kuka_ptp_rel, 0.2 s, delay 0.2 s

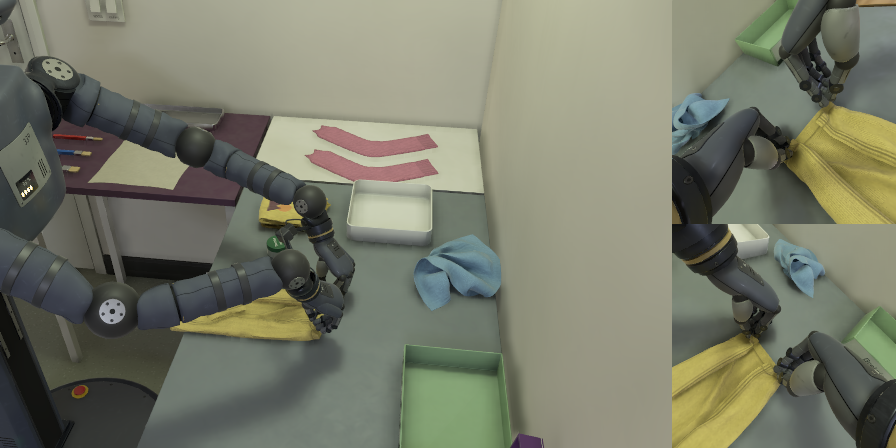R joints 57 3 -48 47 50 -65 8, 657 5 58, -29 14 -95, 88 43 -21, 0, tips 14 45 122, 23 52 126, 3 50 125, -12 51 121, -27 53 109. L joints 56 18 -58 51 65 -54 0, 670 104 21, -21 -14 -97, -89 44 13, 0, tips 14 -42 124, 21 -51 126, 4 -47 125, -12 -47 121, -28 -49 110. Torso joints 738. Base. Camera 804 -962 1042, -8 79 -60, 99 11 1

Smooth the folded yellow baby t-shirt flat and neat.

L: PTP_REL {A1 0.18, A2 -0.26, A3 0.02, A4 -0.42, A5 0.04, A6 -0.01, A7 -0.15}
L: GRIP(19.5)
L: SET_thumb({thumb_x -0.1, thumb_y 8.7, thumb_z -0.1})
L: SET_index({index_x -0.6, index_y -8.3, index_z 0.5})
L: SET_middle({middle_x 0.0, middle_y -3.6, middle_z -1.1})
L: SET_ring({ring_x 1.2, ring_y -3.4, ring_z -0.3})
L: SET_little({little_x 0.9, little_y -5.7, little_z 0.0})
